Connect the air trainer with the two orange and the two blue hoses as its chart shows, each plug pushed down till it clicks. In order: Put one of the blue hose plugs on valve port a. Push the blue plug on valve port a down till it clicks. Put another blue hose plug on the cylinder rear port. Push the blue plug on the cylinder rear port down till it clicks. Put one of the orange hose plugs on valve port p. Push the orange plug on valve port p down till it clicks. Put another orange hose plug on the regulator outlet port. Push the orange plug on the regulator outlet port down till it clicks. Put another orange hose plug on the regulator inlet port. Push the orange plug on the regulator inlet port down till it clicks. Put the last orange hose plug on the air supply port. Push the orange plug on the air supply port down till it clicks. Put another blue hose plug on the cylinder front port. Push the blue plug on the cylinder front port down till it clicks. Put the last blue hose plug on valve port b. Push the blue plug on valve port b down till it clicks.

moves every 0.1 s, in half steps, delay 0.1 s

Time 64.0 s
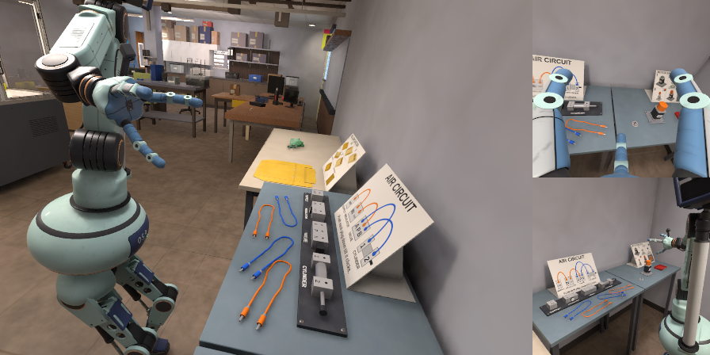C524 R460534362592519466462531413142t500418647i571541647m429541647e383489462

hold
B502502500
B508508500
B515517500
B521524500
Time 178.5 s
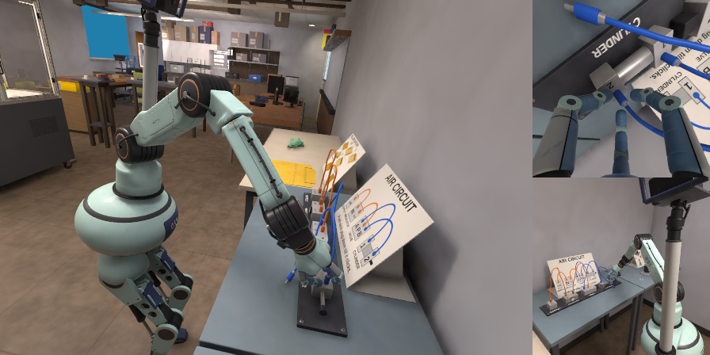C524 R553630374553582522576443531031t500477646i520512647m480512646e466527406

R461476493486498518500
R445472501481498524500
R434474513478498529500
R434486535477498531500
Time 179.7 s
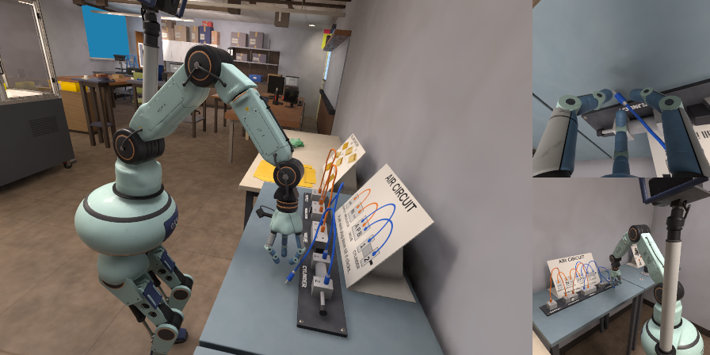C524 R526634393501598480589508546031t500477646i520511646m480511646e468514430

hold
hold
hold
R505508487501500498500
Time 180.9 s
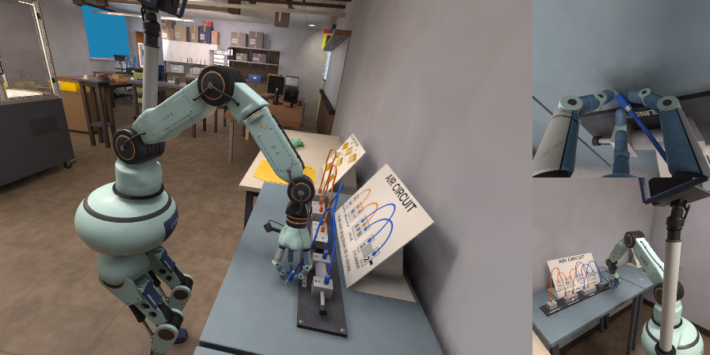C524 R532642386499597477588511545026t500479646i518510646m482510646e473522426

hold
Rt500505500i496498500m505498500
R503504499500498500500t500501499i498499499m502499499
R504506500501496498500t500505498i493496497m506496497
Rt500504500i496498500m504498500
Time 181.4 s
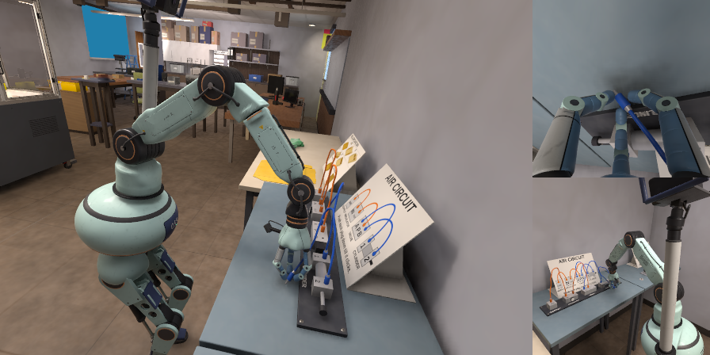C524 R532643386500597477588511546021t500481646i516509646m484509646e474522426

Rt500502501i498499501m502499501
Rt500502501i503502501m497502501
Rt500501499i497498498m503498498
Rt500504498i493496496m507496496
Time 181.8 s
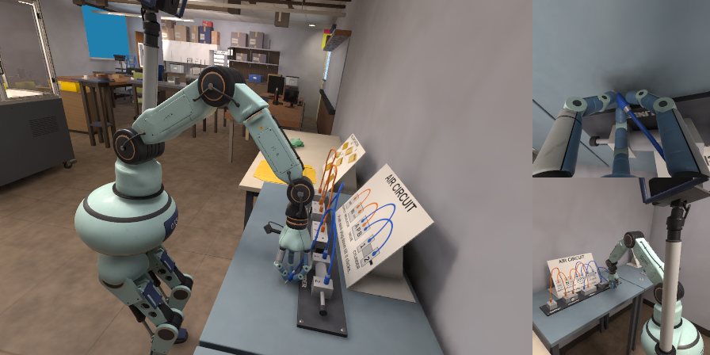C524 R532643387501597478588510547017t500484646i514508646m486508646e474522426

Rt500504498m507496497
R500496500t500504498i493496497m507497497
R500490500t500505498i492496497m508497497
R500482500t500505498i491496496m509496496
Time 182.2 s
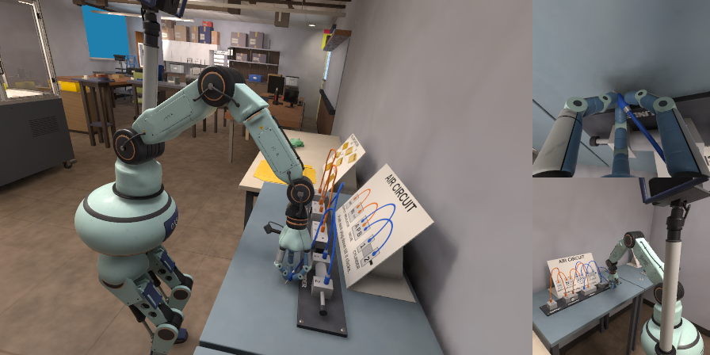C524 R532642387501597478588510547012t500487645i513506645m488506645e473522426

R500478500i489496495m510496495
R500474500t500504498i488496494m511495494
R500474500t500505498i487495494m512495494
R500484500
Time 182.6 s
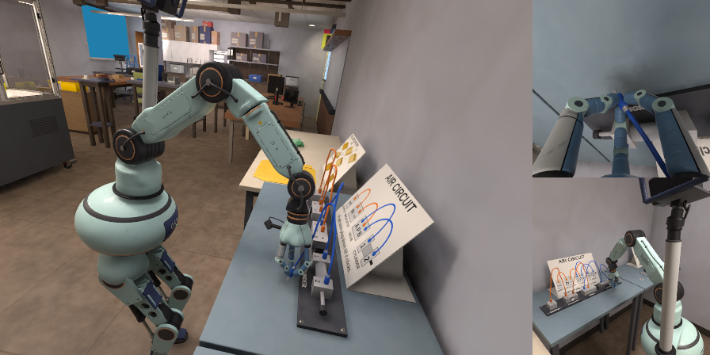C524 R532638387501597478588510547010t500488644i512506645m488506645e472520427

Ri488496494
Rm513496494
hold
R501498503i487496493m514496493
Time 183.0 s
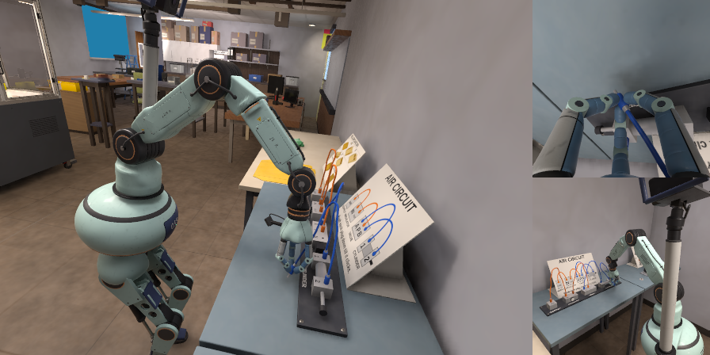C524 R532636387501597478588510547010t500488644i512506645m488506645e471519427

R505486512505500496500t500505497i486496492
R512474524510500489500
R520470543514502482500
R528470558517502480500m515496492
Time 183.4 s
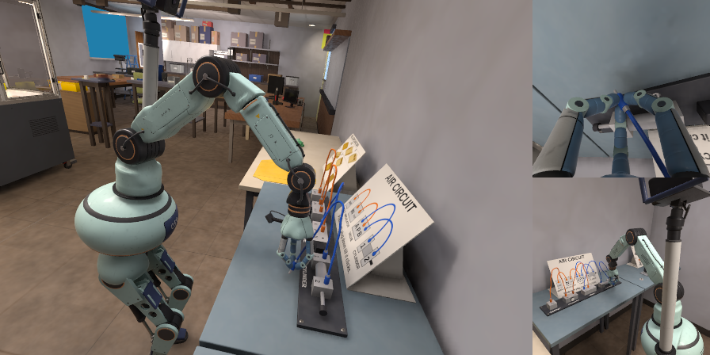C524 R534633389504598481588506547010t500488644i512506645m488506645e469516428

R534472572520500479500
R542474579519500481500t500504498i486496493
R546478581517500480500
R550480581517500480500
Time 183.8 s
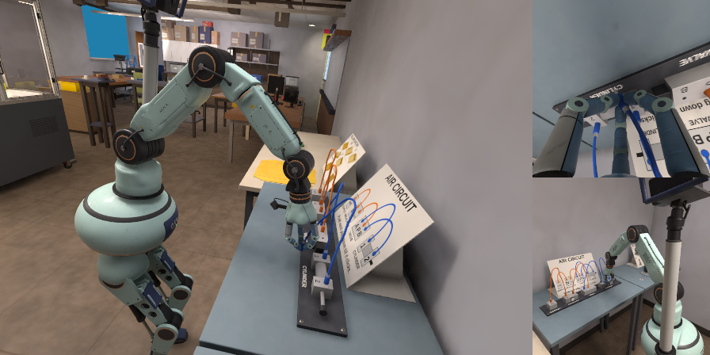C524 R543627407520598495588484545010t500488644i512506645m488506645e466511434

R549484569519500481500i485496492
R548486559519500481500
R545492544517500480500
R540498530517500480500m516496492
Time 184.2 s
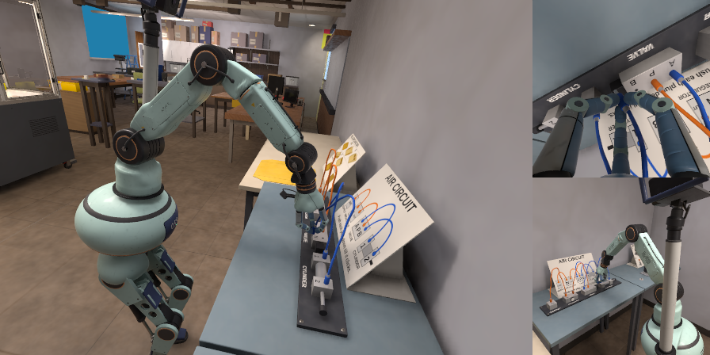C524 R553623422534594507584466542010t500488644i512506645m488506645e467511436

R535502514520500479500
R530504502520502479500
R519508499512502486500m516496491
R505512498504500493500t500503499
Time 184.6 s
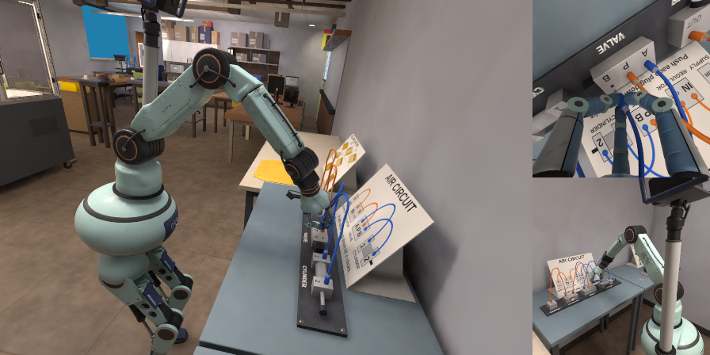C524 R561623425546587519579450535009t500488644i512506645m488506645e469513434

hold
hold
Rm516497492
Ri484496492
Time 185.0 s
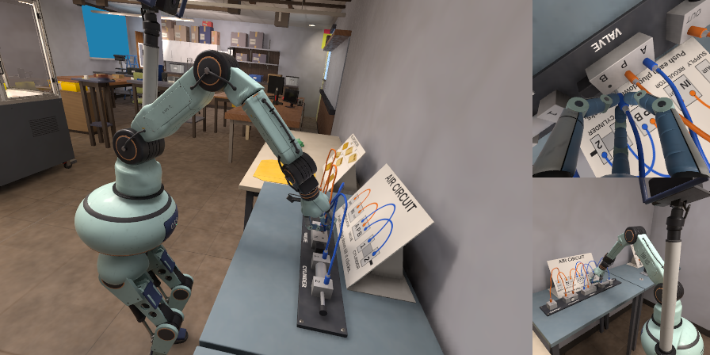C524 R561625425548586520578448535010t500488644i512506645m488506645e469514433

hold
hold
Rt500503499
hold
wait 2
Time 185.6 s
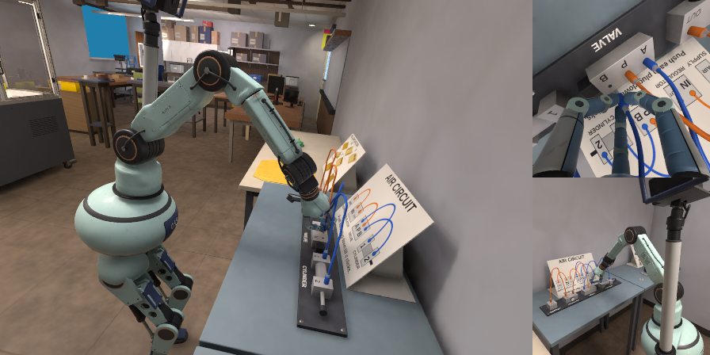C524 R561625425548586520578448535010t500488645i512506645m488506645e469514433

Rt500502499
hold
Rm517497491
hold
hold
Ri484497492
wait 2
R501506498498500504500
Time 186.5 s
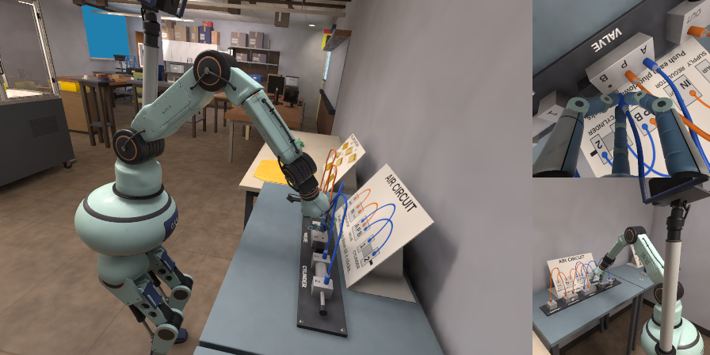C524 R561625425548586520578448535010t500488645i512506645m488506645e469514433

R502512496494500508500
R502514496
R501514498t500501499
R498512499m517498491
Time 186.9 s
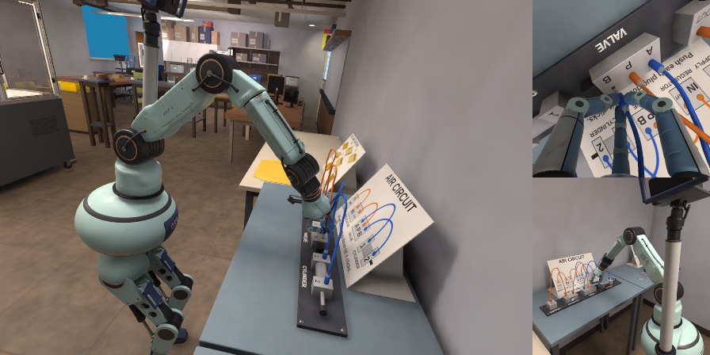C524 R561628424545588517580452537010t500488645i512506645m488506645e470516433

R498510499
R500510500
R500508500
R500506500t500501500
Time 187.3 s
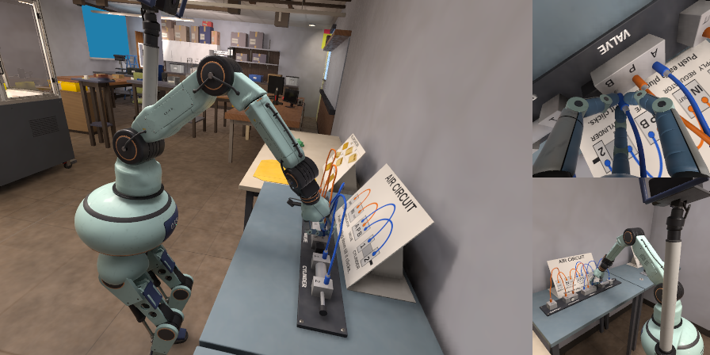C524 R561630424545588517580452536010t500488644i512506645m488506645e471517433

hold
R500502500
hold
hold
R500506500
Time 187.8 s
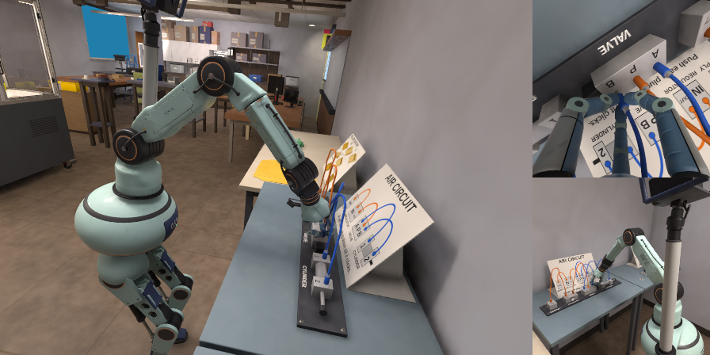C524 R561630424545588517580452536010t500488645i512506645m488506645e471517433

R500510500
R500510500
hold
Ri484497492
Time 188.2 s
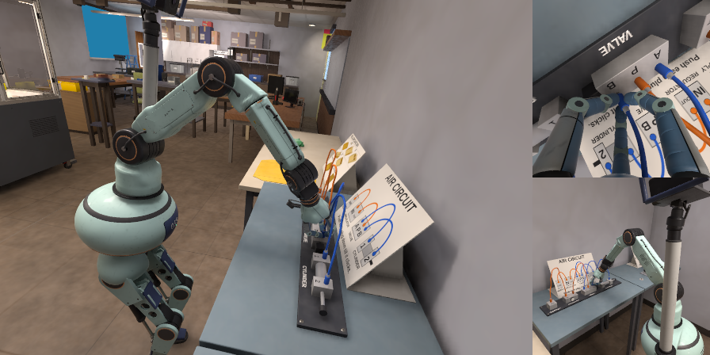C524 R561631424545588517580452537010t500488645i512507645m488506645e472517433

hold
Ri487496494m514496493
R502502501i494499497m506499497
R502498501t500499500i501500500m499500500
R502494501502500501500t500498500i501501500m499501500
R501488498502498501500
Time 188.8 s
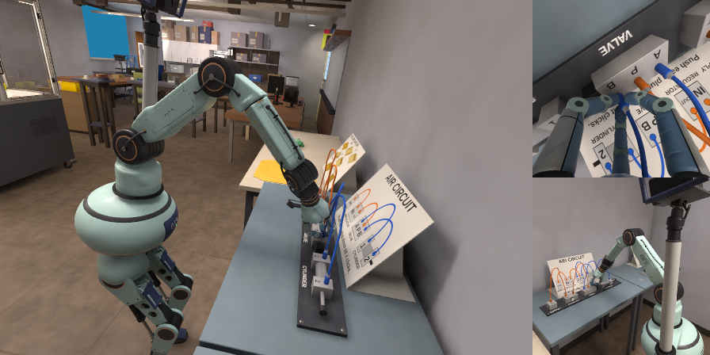C524 R561631424545588517580452536012t500487645i513507645m486506645e472517433

R499484497504498502500
R496484498504498502500
R498490499
Rt500498501i501501501
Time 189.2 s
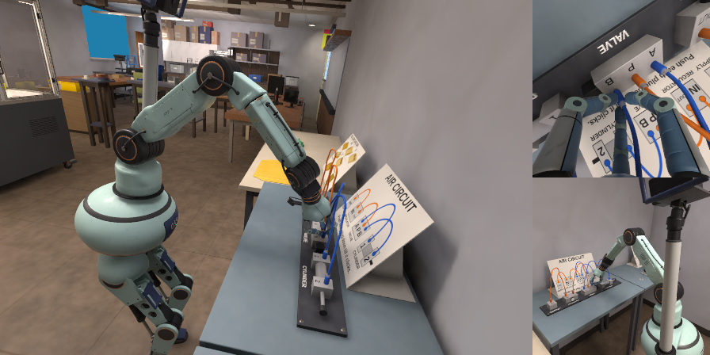C524 R561628424544588520580452537014t500486645i513507645m486507645e471516432

Rt500497502i502501501m499501501
Rt500500502i499500501m501500501
Rt500503501i497498501m502499501
Rt500504500m503499500
Rt500502499i498499499
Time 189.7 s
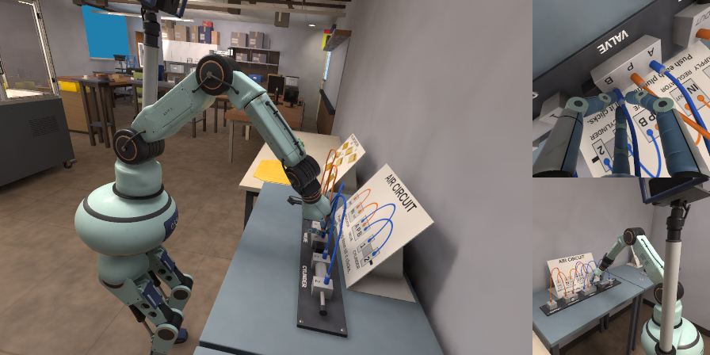C524 R561627424544588520580452537013t500486647i512507647m487507646e471516432

Rt500507496i491495494m509495495
Rt500513493i484491490m517491490
Rt500511495i487493493m514492492
Rt500512494i485492491m516491490
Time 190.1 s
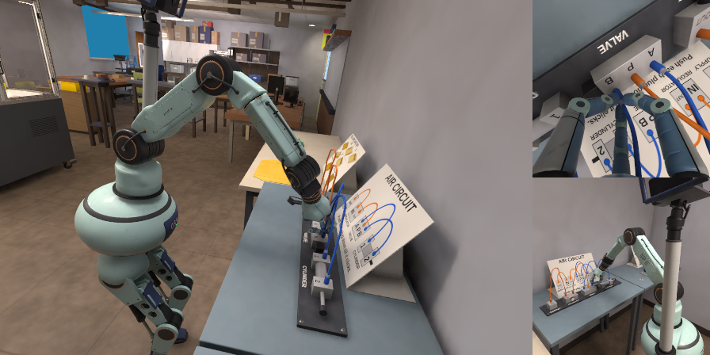C524 R561628424543588520580452537006t500489645i509505645m489506645e471516432

hold
R500504500t500512494
R500510500
R500516500t500513493i484491489m517491489
R500520500t500514492i482489487m520489487
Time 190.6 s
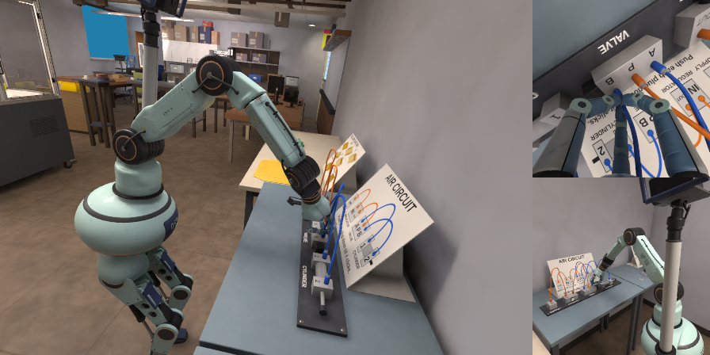C524 R561628424544588520580452537005t500491645i508505645m489506645e471516432

R500524500t500515491i480488485m522487485
R500526500t500515491i479487485m523486484
R500526500
hold
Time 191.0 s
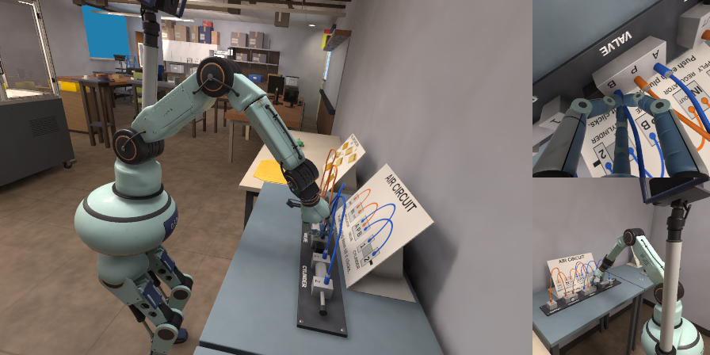C524 R560630424544587520579452537004t500493644i509506645m490507645e472517432

hold
R502516501
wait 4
R500514500
R500512500m522486484
R502510501t500507495i486490490m515490489
Rt500494500i500498498m501498497
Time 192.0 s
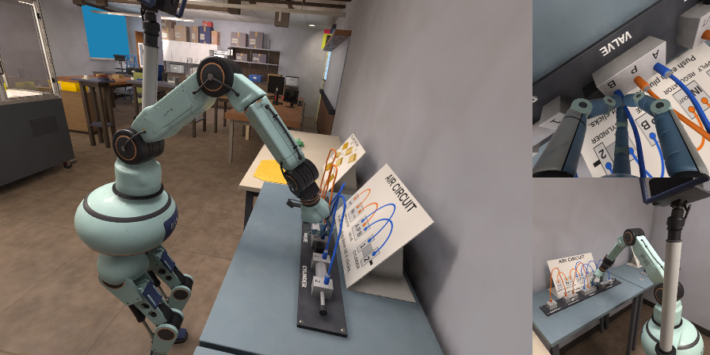C524 R560630424544588520580452537004t500493644i509506645m490507645e471517432

R500508500t500486503i510505502m491504501
Rt500485503i512506502m490505502
R498502499i512506503m490505503
R498496499i506503501m495502501
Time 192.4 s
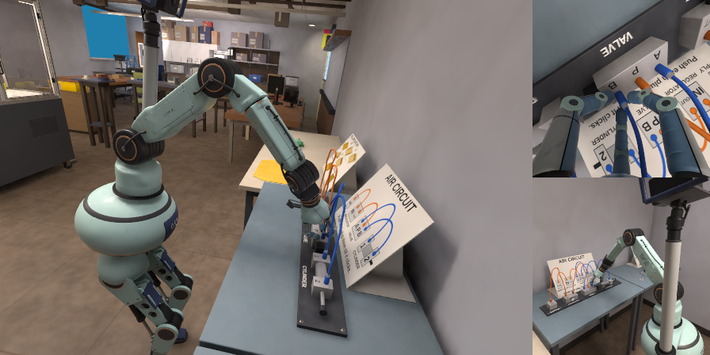C524 R560631423544588520580452537029t500477646i519511646m481512646e472518432

R495492497t500499500i501500500m499500500
R490490497t500501500i499499500
R480484491t500501500
R465478486
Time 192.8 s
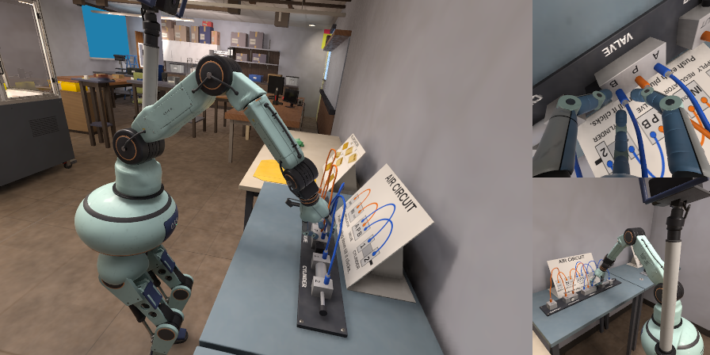C524 R558628422544588520580452537031t500477646i520512647m479512647e470515432

R446474483
R432470480
R422468481
R412468483501498503500
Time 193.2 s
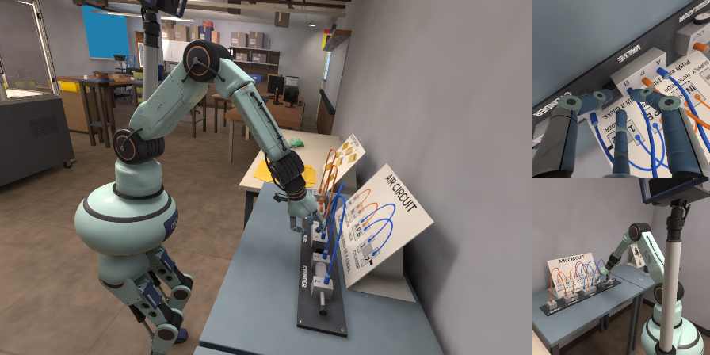C524 R547623419544588520580452536031t500477646i520512647m480512647e463509431

R405472486
R405476491
R412482494
R419484495
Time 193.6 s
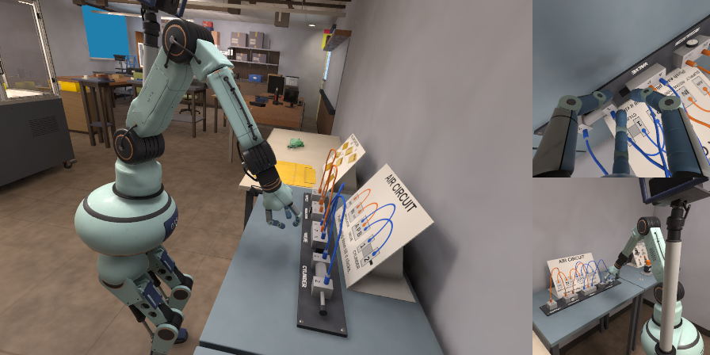C524 R524616416544588520580452537031t500477646i520512647m480512647e447497433

R434488497
R446492499
R457494500500500500500
R466496500
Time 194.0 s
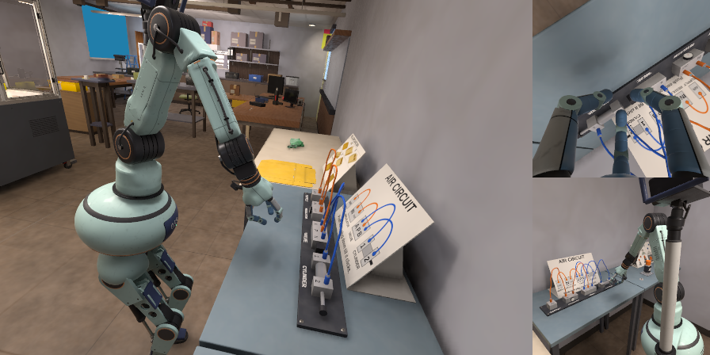C524 R513614415543588520580452537031t500477646i520512647m480512647e441493435

R482498500
hold
hold
hold
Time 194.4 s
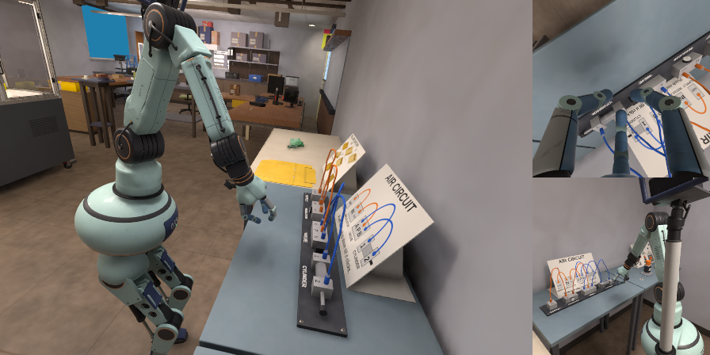C524 R510614415544588520580452537031t500477646i520512647m480512647e438492436

hold
hold
hold
hold
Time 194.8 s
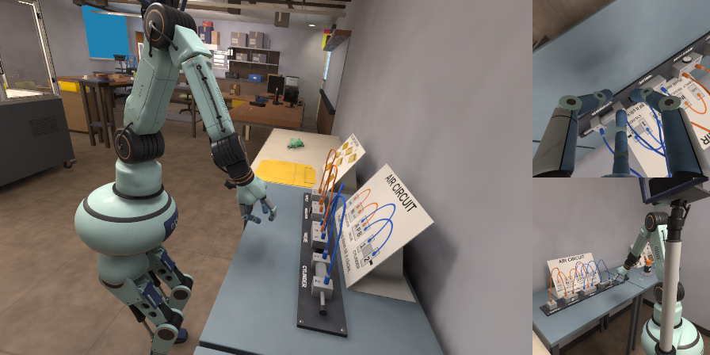C524 R510614415543588520580452537031t500477646i520512647m480512647e438492436

hold
hold
hold
hold
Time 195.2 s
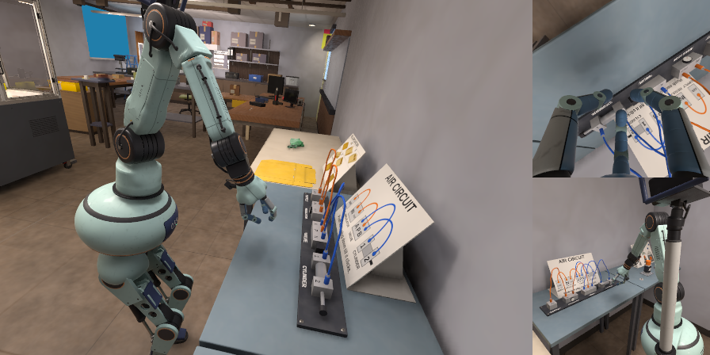C524 R510614415543588520580452537031t500477646i520512647m480512647e438492436

done
